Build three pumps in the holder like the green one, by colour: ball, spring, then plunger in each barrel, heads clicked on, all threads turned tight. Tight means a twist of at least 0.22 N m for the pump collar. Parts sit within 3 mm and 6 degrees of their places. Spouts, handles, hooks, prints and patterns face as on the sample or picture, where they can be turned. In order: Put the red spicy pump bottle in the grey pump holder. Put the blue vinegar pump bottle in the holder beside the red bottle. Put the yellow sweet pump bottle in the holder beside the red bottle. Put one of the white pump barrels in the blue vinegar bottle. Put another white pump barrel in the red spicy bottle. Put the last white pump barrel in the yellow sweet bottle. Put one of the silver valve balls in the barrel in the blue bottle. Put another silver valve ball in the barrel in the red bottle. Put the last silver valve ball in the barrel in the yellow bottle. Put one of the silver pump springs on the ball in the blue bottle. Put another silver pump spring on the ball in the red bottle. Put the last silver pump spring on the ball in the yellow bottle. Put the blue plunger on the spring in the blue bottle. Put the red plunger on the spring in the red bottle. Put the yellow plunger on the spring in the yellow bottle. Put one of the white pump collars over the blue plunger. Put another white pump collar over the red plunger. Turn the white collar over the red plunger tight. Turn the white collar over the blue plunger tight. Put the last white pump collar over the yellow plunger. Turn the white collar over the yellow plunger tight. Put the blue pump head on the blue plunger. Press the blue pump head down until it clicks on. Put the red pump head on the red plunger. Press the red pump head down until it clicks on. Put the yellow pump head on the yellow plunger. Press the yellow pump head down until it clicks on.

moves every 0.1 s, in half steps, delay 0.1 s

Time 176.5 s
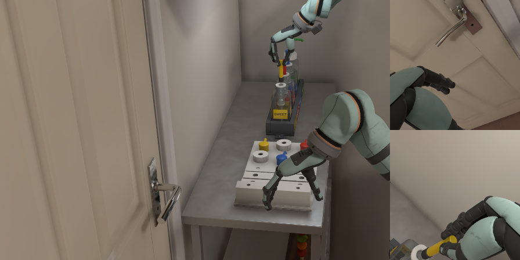C526 R550654666492600500403492522003t512530604i520544606m505547605e633586702 L537660494500600499599500512081t513510603i518411604m503411605e614662478

R502520498
R502522498
R502522500
R502518502
hold
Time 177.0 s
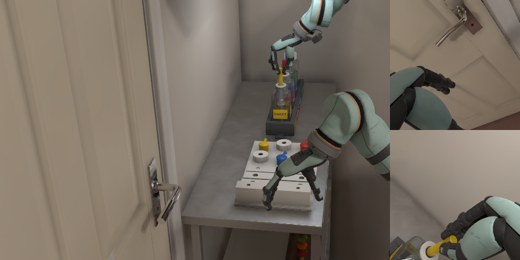C526 R550661665491600500403492522003t512530604i520544606m505547605e631588702 L537660493500600499599500512081t513510603i518411604m503411605e614662478

R502504500
hold
hold
hold
Rt501509497i499495498m500495497
